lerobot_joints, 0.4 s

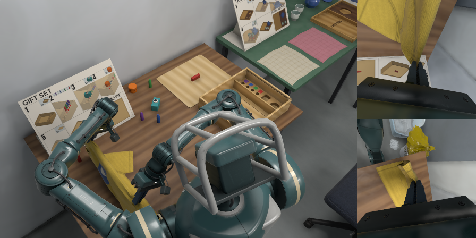R joints 95 3 -92 113 -92 50 -81, 248 183 154, -13 58 -81, -20 78 59, 4. L joints 106 35 -104 89 76 -97 61, 555 258 181, 23 42 -88, -21 90 38, 3. Torso joints 320. Base. Camera -254 277 1172, 58 -29 -76, -44 -90 1
{"right_j1.pos": 95.2, "right_j2.pos": 2.8, "right_j3.pos": -92.4, "right_j4.pos": 113.4, "right_j5.pos": -92.0, "right_j6.pos": 50.3, "right_j7.pos": -81.4, "right_grip.pos": 3, "left_j1.pos": 105.6, "left_j2.pos": 35.4, "left_j3.pos": -103.6, "left_j4.pos": 89.1, "left_j5.pos": 76.3, "left_j6.pos": -97.1, "left_j7.pos": 60.6, "left_grip.pos": 3, "t1.pos": 319.6, "forward.pos": 0.0, "left.pos": 0.0, "turn_left.pos": 0.0}

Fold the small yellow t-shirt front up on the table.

{"right_j1.pos": 88.5, "right_j2.pos": 12.9, "right_j3.pos": -95.3, "right_j4.pos": 120.0, "right_j5.pos": -98.9, "right_j6.pos": 41.5, "right_j7.pos": -84.2, "right_grip.pos": 3, "left_j1.pos": 102.6, "left_j2.pos": 30.7, "left_j3.pos": -107.3, "left_j4.pos": 87.3, "left_j5.pos": 73.1, "left_j6.pos": -96.6, "left_j7.pos": 63.3, "left_grip.pos": 0, "t1.pos": 320.7, "forward.pos": 0.0, "left.pos": 0.1, "turn_left.pos": 0.0}
